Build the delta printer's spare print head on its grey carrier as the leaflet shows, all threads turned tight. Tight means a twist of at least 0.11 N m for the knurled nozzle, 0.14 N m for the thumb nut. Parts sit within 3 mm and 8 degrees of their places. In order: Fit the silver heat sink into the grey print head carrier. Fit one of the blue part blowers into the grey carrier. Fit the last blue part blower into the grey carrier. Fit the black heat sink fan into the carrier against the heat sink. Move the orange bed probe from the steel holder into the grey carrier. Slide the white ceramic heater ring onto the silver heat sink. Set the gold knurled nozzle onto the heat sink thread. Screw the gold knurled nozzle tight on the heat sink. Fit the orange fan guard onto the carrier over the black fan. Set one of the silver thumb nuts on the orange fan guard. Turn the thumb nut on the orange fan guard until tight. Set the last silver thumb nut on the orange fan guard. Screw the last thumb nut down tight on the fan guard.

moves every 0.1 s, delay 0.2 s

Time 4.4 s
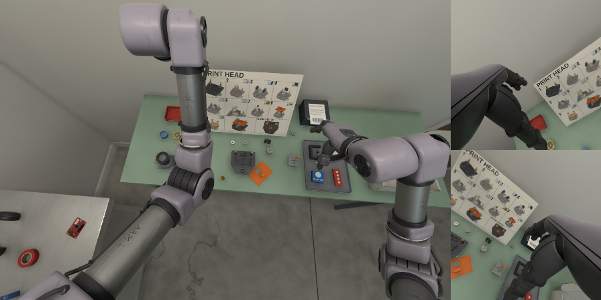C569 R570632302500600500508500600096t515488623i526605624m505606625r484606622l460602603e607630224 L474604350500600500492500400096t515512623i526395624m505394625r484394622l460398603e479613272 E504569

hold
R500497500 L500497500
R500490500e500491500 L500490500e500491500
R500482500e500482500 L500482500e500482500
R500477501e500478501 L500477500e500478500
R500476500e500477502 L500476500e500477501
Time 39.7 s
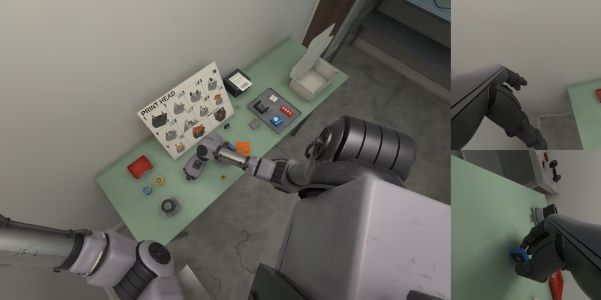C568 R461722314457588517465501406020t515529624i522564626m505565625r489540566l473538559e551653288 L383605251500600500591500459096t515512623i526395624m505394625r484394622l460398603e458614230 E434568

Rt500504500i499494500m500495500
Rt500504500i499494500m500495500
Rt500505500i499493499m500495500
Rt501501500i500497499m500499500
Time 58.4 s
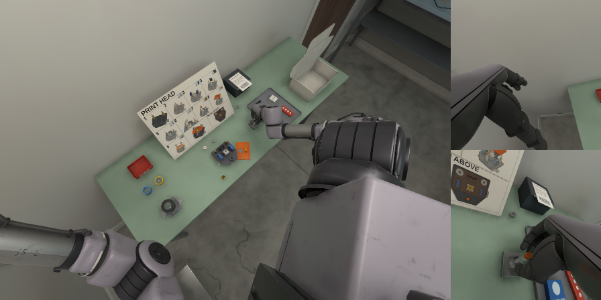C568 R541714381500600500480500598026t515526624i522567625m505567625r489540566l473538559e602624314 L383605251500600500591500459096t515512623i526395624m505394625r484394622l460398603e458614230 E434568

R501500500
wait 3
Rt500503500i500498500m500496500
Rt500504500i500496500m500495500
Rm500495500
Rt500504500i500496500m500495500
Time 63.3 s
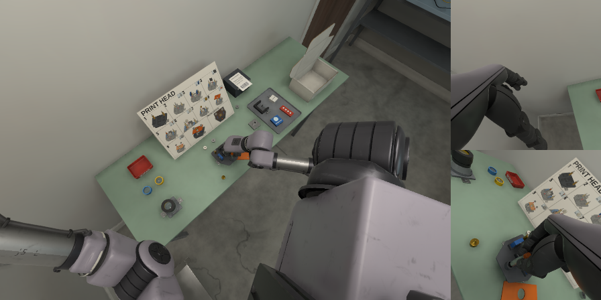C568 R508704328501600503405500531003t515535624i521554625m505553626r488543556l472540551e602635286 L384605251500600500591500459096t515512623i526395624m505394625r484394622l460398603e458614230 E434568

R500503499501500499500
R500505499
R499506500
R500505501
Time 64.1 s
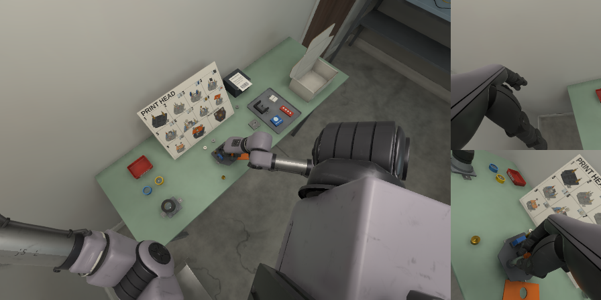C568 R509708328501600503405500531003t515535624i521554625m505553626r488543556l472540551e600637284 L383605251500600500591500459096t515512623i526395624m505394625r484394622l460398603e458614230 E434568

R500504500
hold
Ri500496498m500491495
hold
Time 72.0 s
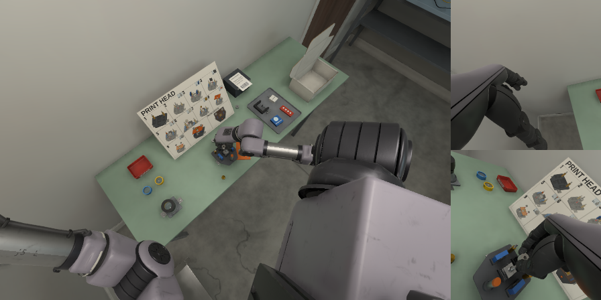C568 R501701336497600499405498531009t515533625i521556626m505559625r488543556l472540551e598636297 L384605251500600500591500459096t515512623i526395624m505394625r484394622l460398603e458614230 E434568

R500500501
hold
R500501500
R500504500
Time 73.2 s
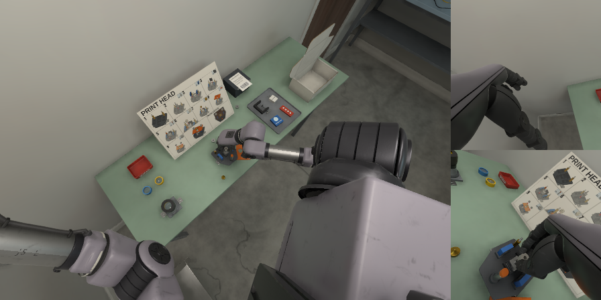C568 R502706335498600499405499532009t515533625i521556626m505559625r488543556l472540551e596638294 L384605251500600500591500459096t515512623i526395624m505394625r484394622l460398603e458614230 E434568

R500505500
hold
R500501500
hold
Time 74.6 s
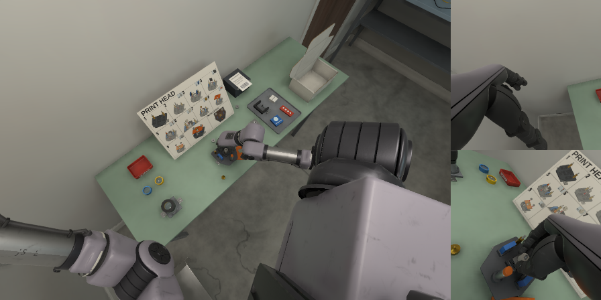C568 R501709335498600499405499532014t515530625i521558626m505561625r488543556l472540551e595639293 L383605251500600500591500459096t515512623i526395624m505394625r484394622l460398603e458614230 E434568

R500483496500497500500r500497507l500499504
R498479488500490500500i500501500r500499505l500499504
R496481477500482500500t500501500r500500504l500499504
R494493465501473499500l500499503
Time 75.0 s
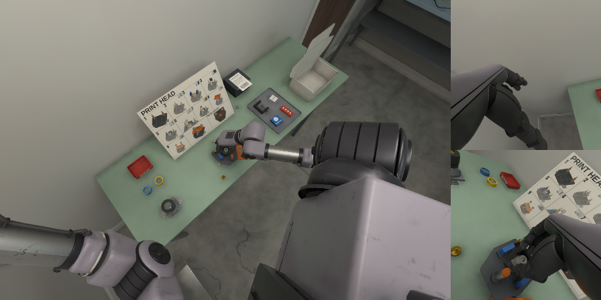C568 R501704334498600499404499528027t515526625i522568626m505567625r489540563l473539555e598637295 L384605251500600500591500459096t515512623i526395624m505394625r484394622l460398603e458614230 E434568

R493507456501467499500l500499502
R492520456500467499500
R494528466500473499500
R496532479500484500500
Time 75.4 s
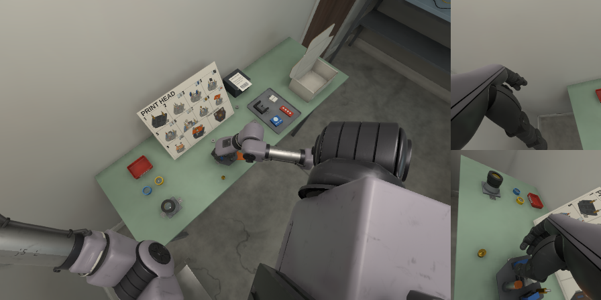C568 R499703318500600500401500487026t515526625i522568626m505567625r489540566l473538559e593641289 L383605251500600500591500459096t515512623i526395624m505394625r484394622l460398603e458614230 E434568

R498529492499494500500
R500518499
hold
hold
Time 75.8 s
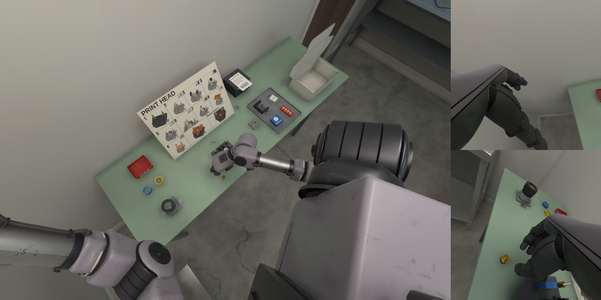C568 R497715311500600500406500467026t515526625i522568626m505567625r489540566l473537559e587645284 L384605251500600500591500459096t515512623i526395624m505394625r484394622l460398603e458614230 E434568

R500500500
R500501499m500501500
R501507497t500498499i500502499m500503500
R502513494
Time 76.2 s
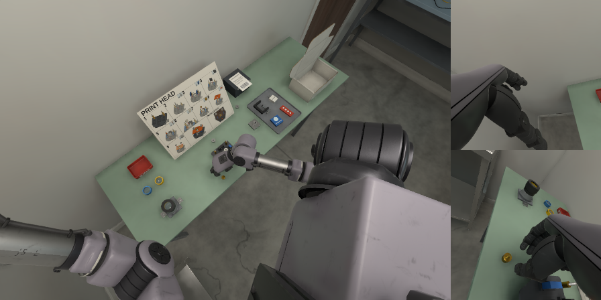C568 R497716311500600500405500467026t515526625i522568626m505567625r489540566l473537559e587645283 L383605251500600500591500459096t515512623i526395624m505394625r484394622l460398603e458614230 E434568

R502515493t500498500i500502500
R501514493
R501512494
R501510495
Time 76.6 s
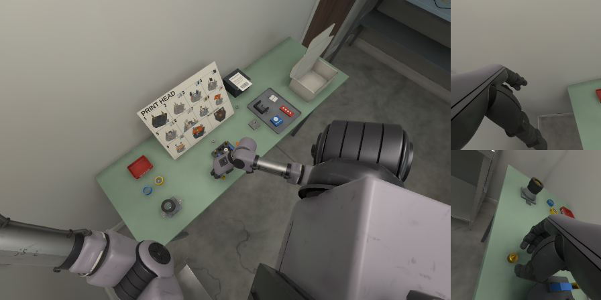C568 R498721308500600500405500467030t515524624i523570625m505570625r489540566l473537559e585646280 L383605251500600500591500459096t515512623i526395624m505394625r484394622l460398603e458614230 E434568

R501508496
R501506497
hold
R500501500
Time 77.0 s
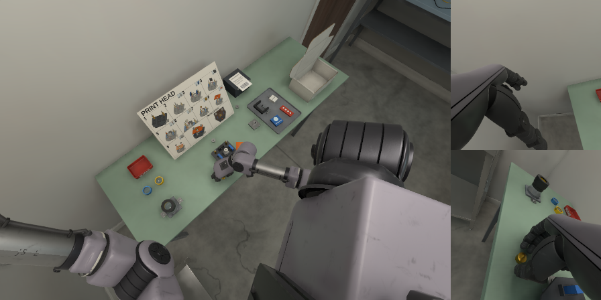C568 R499725306500600500405500467031t515524625i523570626m505570625r489540566l473537559e584647277 L383605251500600500591500459096t515512623i526395624m505394625r484394622l460398603e458614230 E434568

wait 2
Rt500505500i500496500m500497500
Rt500506500i499494500m500495500
Rt500507500m500495500
Rt500506500i499494500m500495500
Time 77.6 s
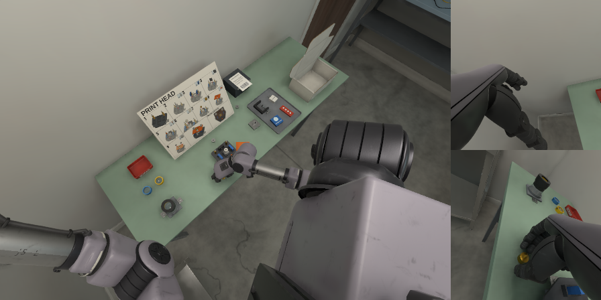C568 R499726306500600500405500467027t515526625i522568626m505568625r489540566l473537559e584647277 L383605251500600500591500459096t515512623i526395624m505394625r484394622l460398603e458614230 E434568

Rt500506500i499494500m500495500
Rt500506500i499494500m500495500
Rt500507499i499494500m500495500
Rt500503499i500499499m500495500
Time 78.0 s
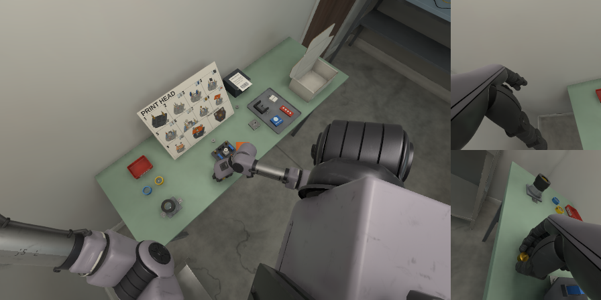C568 R499726306501600500405501467015t515531625i522561626m505562625r489540566l473537559e584647277 L384605251500600500591500459096t515512623i526395624m505394625r484394622l460398603e458614230 E434568

Rt500507498i500496498m500499499
Rt501511497i500495498m500498498r500500499l500500499
Rt502516495i499493498m500496497r500500497l500500497
Ri499492498m500495498
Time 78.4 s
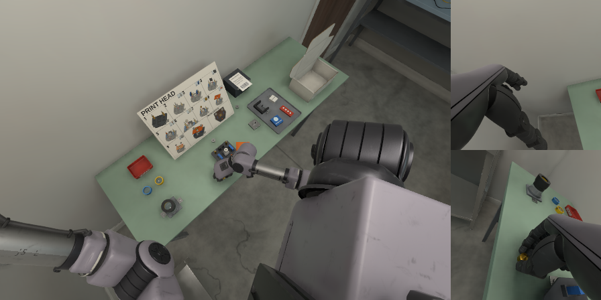C568 R499726306501600500405501467013t515531625i522559625m505559626r489540566l473537559e584647277 L384605251500600500591500459096t515512623i526395624m505394625r484394622l460398603e458614230 E434568

R500498500m500494498r500500497l500500497
R500493500t502514496r500500497l500500498
R500488500t501512497i499493498m500494498l500500498
R500485500t501510498m500495498r500500497l500500498
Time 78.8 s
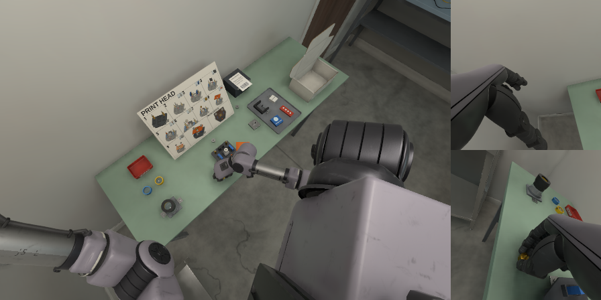C568 R499725306500600500405500467011t515534625i521559626m505560625r489540562l473537556e584647277 L383605251500600500591500459096t515512623i526395624m505394625r484394622l460398603e458614230 E434568

R500484500r500501497l500501498
R500486500t502511497i500494498l500501498
R500491500r500501498
R500496500
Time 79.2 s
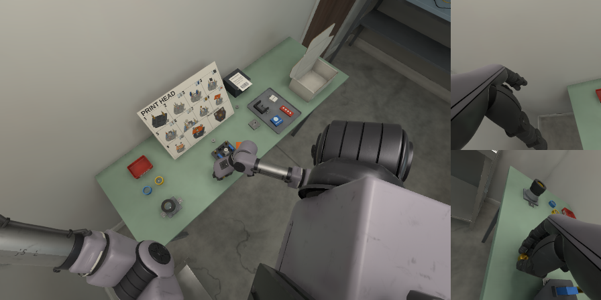C568 R499719306500600500405500467011t514533625i521558626m505560625r488541558l473538553e587646278 L383605251500600500591500459096t515512623i526395624m505394625r484394622l460398603e458614230 E434568

Rr500501499l500501499
hold
hold
R501490507500493500500
R502479514500485501500
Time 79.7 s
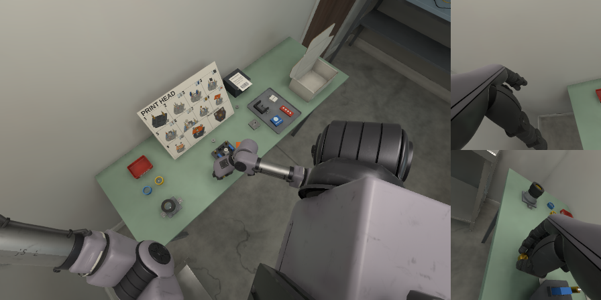C568 R499717306500600500405500467011t515533625i521559626m505560625r488542557l472539552e587645278 L383605251500600500591500459096t515512623i526395624m505394625r484394622l460398603e458614230 E434568

R502474525500475501500
R503475531499466501500t501512496i499493497r500501499l500501499
R504477538498459501500t502514496i499492497m500494497
R505478541497455501500
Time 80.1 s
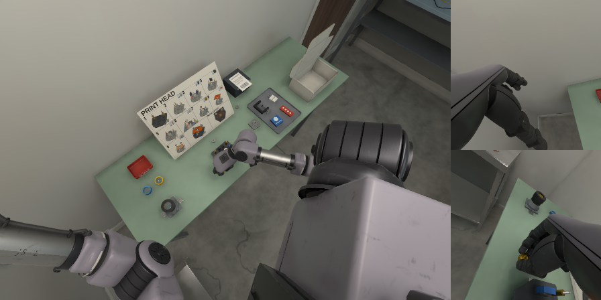C568 R500708313499600500418500442011t515533625i521559626m505560625r488542557l472539552e588641300 L384605251500600500591500459096t515512623i526395624m505394625r484394622l460398603e458614230 E434568

R504483538497458501500
R504489535497462501500
R503498526498471500500
R502505518499480499500
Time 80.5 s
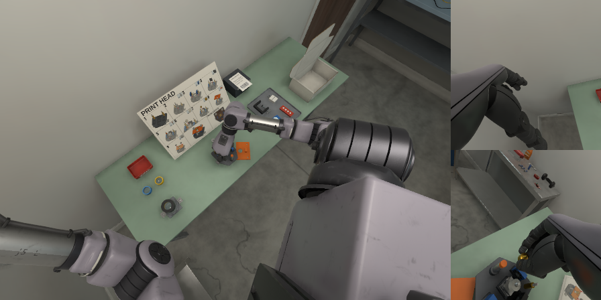C568 R502700330498600497468496405011t515533625i521558625m505559625r488543556l472540551e575637320 L383605251500600500591500459096t515512623i526395624m505394625r484394622l460398603e458614230 E434568

R501506507499490499500
hold
Rt501512496i499494498m500495498
R500500500t501510497m500496498
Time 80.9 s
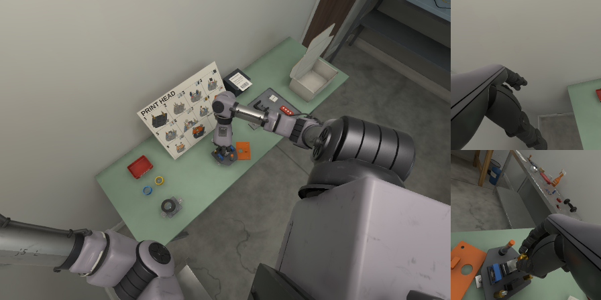C568 R503701336499600494492494400011t515533625i521558625m505559625r488543556l472540551e567639321 L383605251500600500591500459096t515512623i526395624m505394625r484394622l460398603e458614230 E434568

hold
R500502500
R500504500500500499500
R499506500
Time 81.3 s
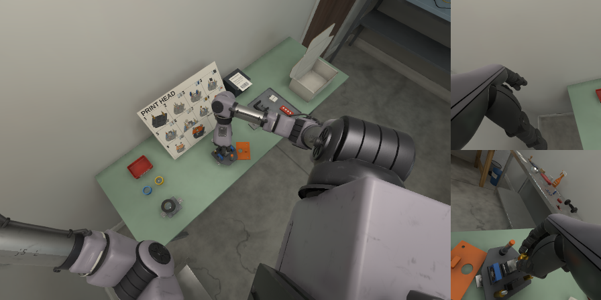C568 R503701336500600494492494400011t515533625i521558625m505560625r488543556l472540551e567639321 L383605251500600500591500459096t515512623i526395624m505394625r484394622l460398603e458614230 E434568

R499506500
R500505500
R500503500
hold
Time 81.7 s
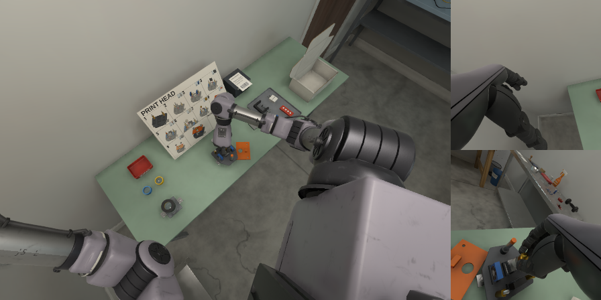C568 R503704336501600494492494400011t515533625i521558625m505560625r488543556l472540551e565640319 L383605251500600500591500459096t515512623i526395624m505394625r484394622l460398603e458614230 E434568

hold
R500502500t502513496m500495498r500500501
R500503500500503500500t502515496i499493498m500494498
R501502499501522500500
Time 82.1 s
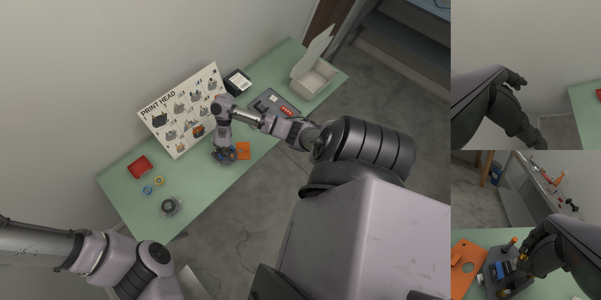C568 R503704336501600494492494400011t515533625i521558626m505560625r488543556l472540551e564640319 L383605251500600500591500459096t515512623i526395624m505394625r484394622l460398603e458614230 E434568

R502502499501543500500i499492497m500493497r500500499
R502502499500552501500t502516495i499491497m500492497
R500501499500554501500t503518494i499490497m500491496
R501502499500555501500i499490497
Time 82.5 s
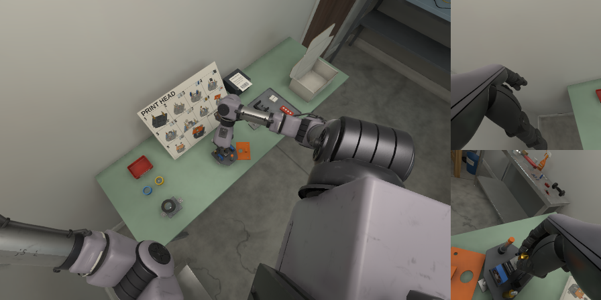C568 R503705336499600496452496412010t514534625i521558625m505560625r488543556l472540551e581633322 L384605251500600500591500459096t515512623i526395624m505394625r484394622l460398603e458614230 E434568

R501503498500554501500m500490496
R500502498500552501500
R499502498501551501500
R499502499501549501500
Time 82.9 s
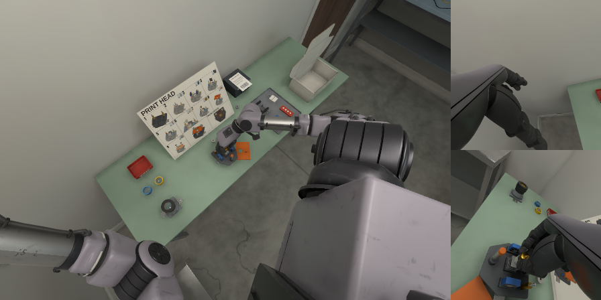C568 R502705335496600498404496474010t515534625i521558626m505560625r488543555l472540551e597630312 L383605251500600500591500459096t515512623i526395624m505394625r484394622l460398603e458614230 E434568

R499502499501549501500
R499502499501551500500
R499502499501553500500
R499502500501554500500
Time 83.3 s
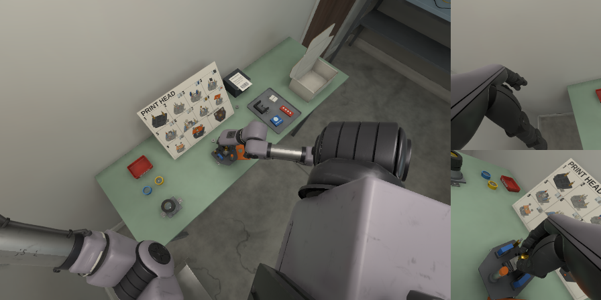C568 R502705335495600501411495546010t515534625i521558626m505559625r488543555l472540551e595641284 L384605251500600500591500459096t515512623i526395624m505394625r484394622l460398603e458614230 E434568

R499502500501555500500
R499502500501554499500
R499502500501554499500
R499501501501554499500
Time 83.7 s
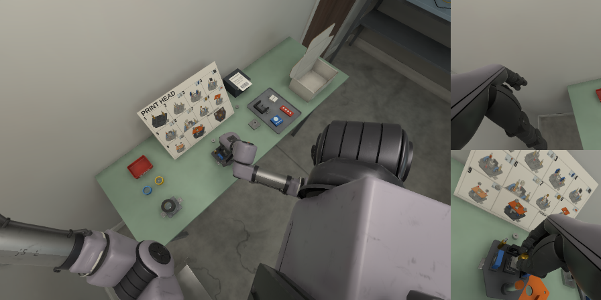C568 R501705336497600504472495596010t515534625i521558626m505560625r488543555l472540551e576649265 L383605251500600500591500459096t515512623i526395624m505394625r484394622l460398603e458614230 E434568

R500501501500554499500
R500501501500555499500
R500501501500554499500
R500501500500541499500
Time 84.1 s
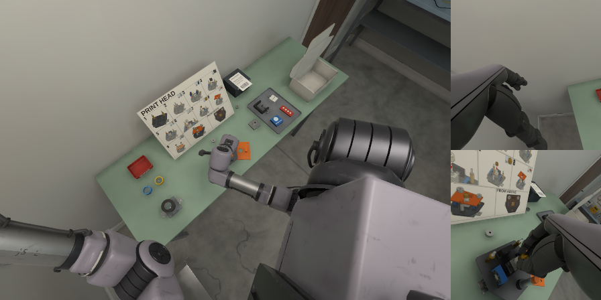C568 R501705336501600505549495587010t515534625i521558626m505559625r488543555l472540551e554653267 L383605251500600500591501459096t515512623i526395624m505394625r484394622l460398603e458614230 E434568

R500501500500520498500
hold
hold
R501501500499500501500m500491496
